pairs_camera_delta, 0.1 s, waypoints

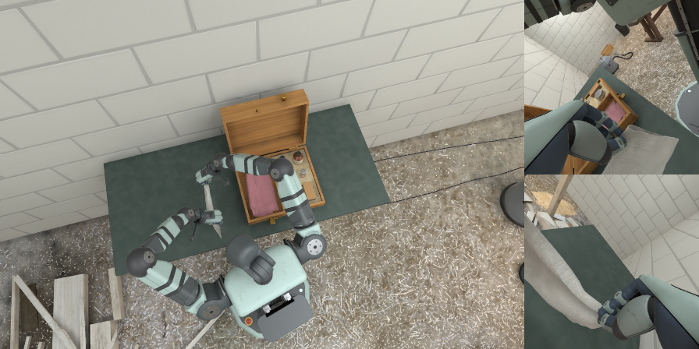R -262 40 1546, -2 35 94, -97 23 -10, 0, tips 11 31 103, 17 36 103, 3 42 103, -11 38 102. L -197 211 1472, 2 35 94, -97 24 -6, 0, tips 14 -32 103, 18 -44 104, 3 -37 105, -11 -38 102. Base. Camera 2484, -1 -35 -94

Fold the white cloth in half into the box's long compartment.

R: position x=+52 y=-30 z=+7 rotation rx=+0.0 ry=+0.0 rz=-1.3 thumb thumb_x=+3 thumb_y=+8 thumb_z=-2 index index_x=+0 index_y=-5 index_z=-2 middle middle_x=+0 middle_y=-1 middle_z=+0 ring ring_x=+0 ring_y=+0 ring_z=+0 | L: position x=+43 y=-21 z=+3 rotation rx=-0.2 ry=-0.4 rz=-0.8 thumb thumb_x=-1 thumb_y=-4 thumb_z=-1 index index_x=+0 index_y=+4 index_z=-2 middle middle_x=+0 middle_y=+3 middle_z=-2 ring ring_x=+0 ring_y=+0 ring_z=+0 | base forward=+0 left=+0 turn_left=+0.0
